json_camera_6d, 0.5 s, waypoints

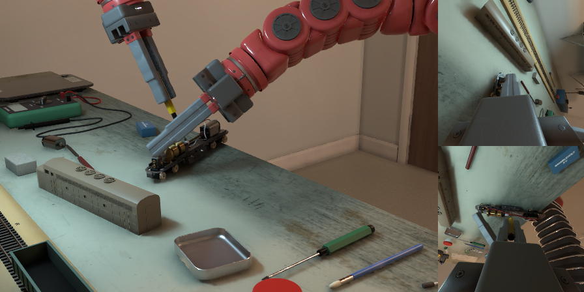R -82 -79 827, 40 91 11, 44 -30 84, 10. L -84 1 751, -76 65 -7, -63 -76 -14, 0. Camera 1140, -3 -95 -32
{"right": {"position": [-0.082, -0.079, 0.827], "rotation": [-0.799, 0.292, 0.525, 0.445, -0.300, 0.844], "gripper": 0.010}, "left": {"position": [-0.084, 0.001, 0.751], "rotation": [0.143, 0.059, -0.988, -0.635, -0.760, -0.138], "gripper": 0.000}}

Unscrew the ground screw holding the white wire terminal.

{"right": {"position": [-0.083, -0.078, 0.826], "rotation": [-0.284, 0.010, 0.959, 0.868, -0.422, 0.262], "gripper": 0.001}, "left": {"position": [-0.084, 0.002, 0.752], "rotation": [0.142, 0.061, -0.988, -0.638, -0.757, -0.138], "gripper": 0.000}}
